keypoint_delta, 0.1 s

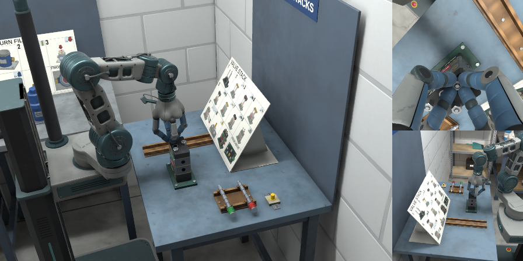R -140 927 1396, 0 100 0, 95 0 32, 11, tips 0 -15 156, 15 0 157, 0 14 157, -15 0 157. Base. Camera 1080, -3 54 84, 100 5 0

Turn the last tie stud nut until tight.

R500499500509500513491500486t500525484i461500470m500461469r538500470 B500500500
